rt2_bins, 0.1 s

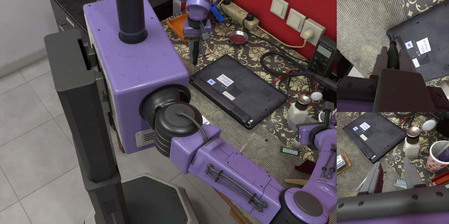R 511 -168 178, 20 79 -57, 97 -24 0, 42. L 342 272 162, 0 0 -100, 96 -28 0, 23. Base. Camera -107 -685 1096, 21 59 -78, 94 -34 -1

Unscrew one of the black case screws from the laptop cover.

0 128 128 128 128 128 128 141 127 127 128 128 128 174 254 128 128 128
